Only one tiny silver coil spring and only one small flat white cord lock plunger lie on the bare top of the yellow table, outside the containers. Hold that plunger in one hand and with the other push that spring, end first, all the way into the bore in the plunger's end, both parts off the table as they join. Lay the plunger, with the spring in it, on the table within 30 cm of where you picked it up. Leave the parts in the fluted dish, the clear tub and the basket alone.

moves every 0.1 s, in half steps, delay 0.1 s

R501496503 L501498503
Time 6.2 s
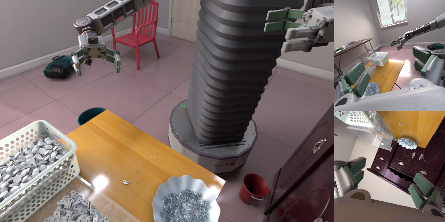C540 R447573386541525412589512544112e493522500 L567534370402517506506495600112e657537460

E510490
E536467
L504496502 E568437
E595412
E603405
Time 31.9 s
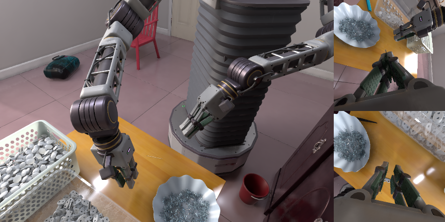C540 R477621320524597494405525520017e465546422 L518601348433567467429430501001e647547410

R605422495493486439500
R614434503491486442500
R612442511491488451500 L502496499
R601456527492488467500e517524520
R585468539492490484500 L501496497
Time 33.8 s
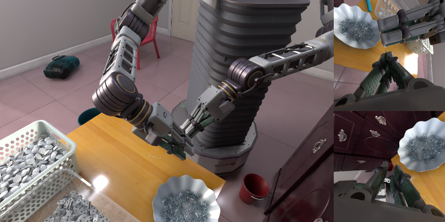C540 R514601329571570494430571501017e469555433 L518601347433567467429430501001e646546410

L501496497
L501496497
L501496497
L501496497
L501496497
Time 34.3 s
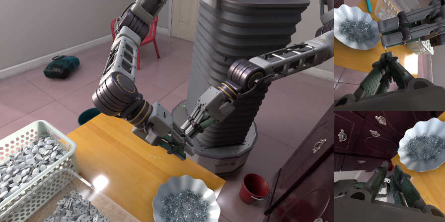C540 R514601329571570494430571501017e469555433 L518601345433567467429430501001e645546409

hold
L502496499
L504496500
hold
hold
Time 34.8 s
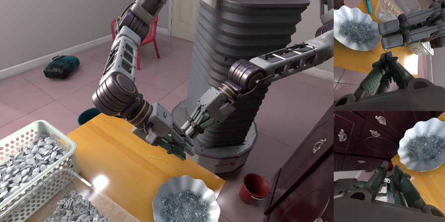C540 R514601329571570494430571501017e469555433 L518601344433567467429430501001e645545409

hold
L499498503
hold
L499498503
R501496502498500501500 L499498503
hold
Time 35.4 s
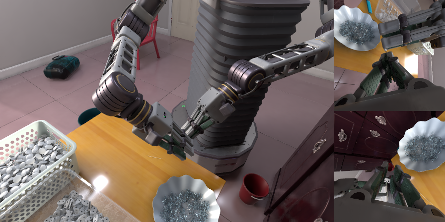C540 R514601329571570495429571501017e468555433 L518601344433567467429430501001e645545409

L501496502
L503496501
L503496498
hold
hold
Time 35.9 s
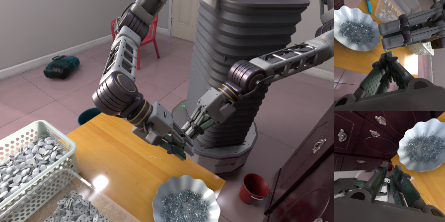C540 R514601329571571494429571500017e468555433 L518601344433567467429430501001e645545409

hold
L503498501
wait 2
L501496502
hold
L499494503
L499494503
L499494503
L499494503
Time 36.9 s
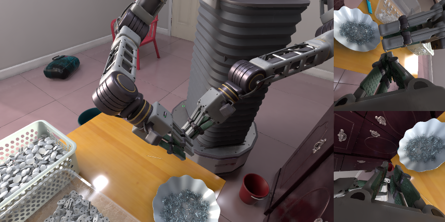C540 R514600329570571494429571500017e468555433 L518601344433567467429430500001e644545409

hold
L500496500
L502498499
L503498498
hold
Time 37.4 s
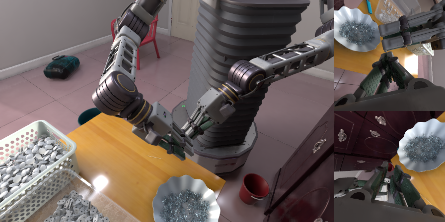C540 R514600329570571494429571500017e468555433 L518601343433567467429430500001e644545409

L502496499
L501496497
hold
L502496499
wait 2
L502496499498500501510
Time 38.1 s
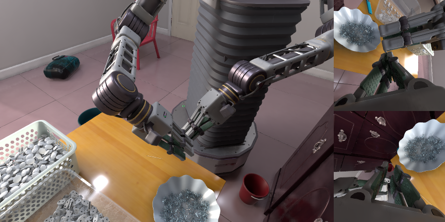C540 R514600329570571494429571500017e468555433 L518601343433567467429430501001e644544408

L502496499498500501508
hold
hold
L501496506500500500506
L503496512
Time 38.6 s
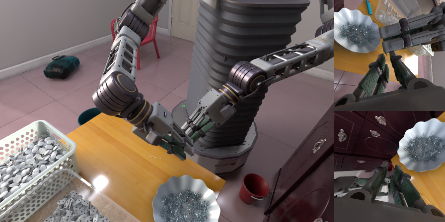C540 R514601329571571494429571500017e468555433 L518601342433567467429429501014e644545408

R498496492 L503498517500500500524
R491498477 L503498517
R470504469503502501500 L504494521
R438516472504504500500 L508490528
R410530487505508504500 L513486532
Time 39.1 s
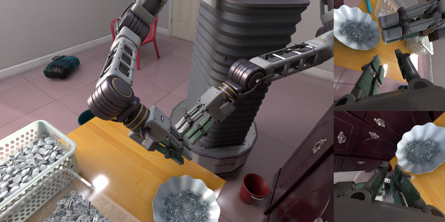C540 R511601325571571495429571501017e469554429 L518601346433567467429429501040e646546409

R394548507506510513500 L516482530
R391566522509512530500 L516480526
R400584528511514549500 L513484520
R418594527510516566500 L508488514
R443594521509516572500
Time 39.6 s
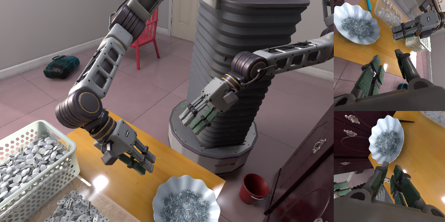C540 R485617326555583494418556513017e465550428 L521598353433567467429429501040e652548411

R464582515508514570500 L504496502
R481564507504512563500
R492540502501510548500
R501520502500506526500
R503506501
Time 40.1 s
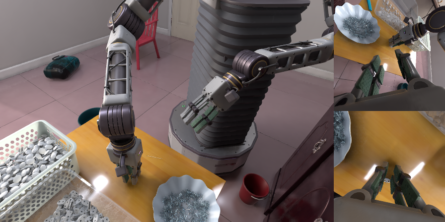C540 R475637330502600497403503525017e465550428 L522597353433567467429429501040e653548411

R504504502
R503504501
R503500501
hold
hold
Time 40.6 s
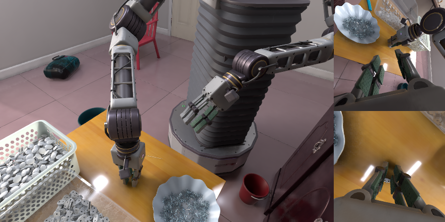C540 R475639329498600496403499526017e466550427 L522597353433567467429429501040e653548411

R501498502
R501498502500500500511
hold
hold
hold
hold
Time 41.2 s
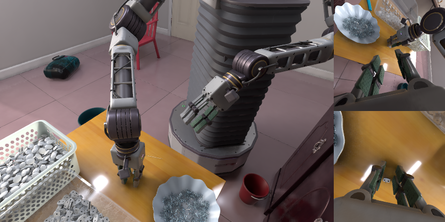C540 R475639329498600496403499526028e466550427 L522597353433567467429429501040e653548411

R502490503
R502480503497500502500
R498466501481500507500
R501456502465500512522e458480554
R500450504457500517500e447468563
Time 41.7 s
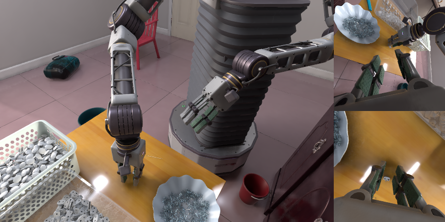C540 R475636329496600491403499526028e464549431 L522597353433567467429429501040e653548411

R503448505452500518500e453468564
R505450509450500519500
R506448510452500518500
R506448513456500516500
R506450517465500512500
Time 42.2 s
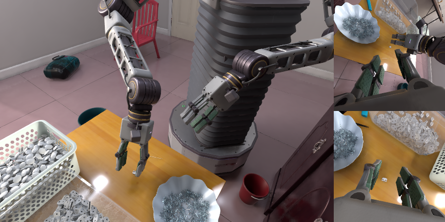C540 R475623331482586452404495527050e452542448 L522597353433567467429429501040e653548411

R507456519475500508500
R505466516
R503478512
R501488509
R501494506
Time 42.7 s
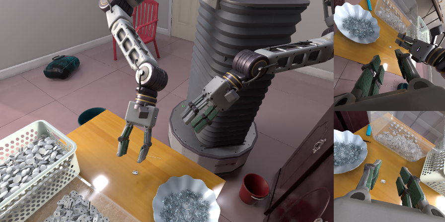C540 R477614335477574437404494528050e451540459 L522597353433567467429429501040e653548411

hold
R501494502
hold
hold
hold
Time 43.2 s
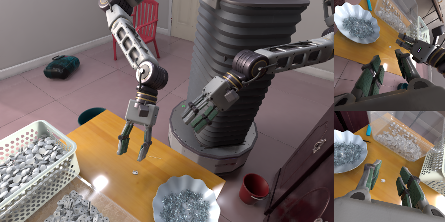C540 R477613335477574437404494528050e450540459 L522597353433567467429429501040e653548411

hold
hold
hold
hold
hold
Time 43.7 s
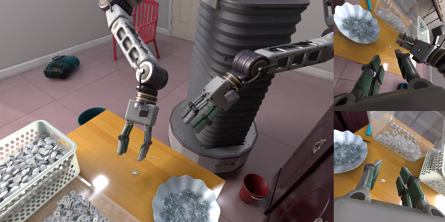C540 R477613335477574437404494528050e450540459 L522597353433567467429429501040e653548411

hold
hold
hold
hold
hold
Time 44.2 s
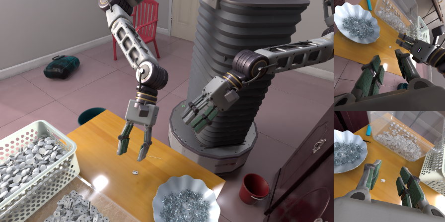C540 R477613335477574437404494528050e450540459 L522597353433567467429429501040e653548411

done
